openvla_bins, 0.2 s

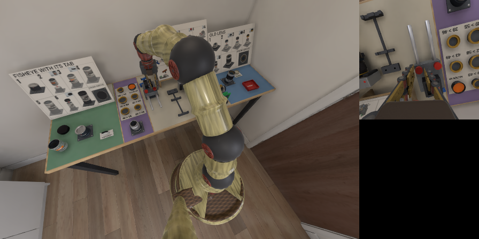R -176 -228 816, 0 49 87, -98 17 -9, 29. Base. Camera 713, 0 -49 -87

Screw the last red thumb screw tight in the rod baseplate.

128 131 134 128 116 110 56 128 128 128
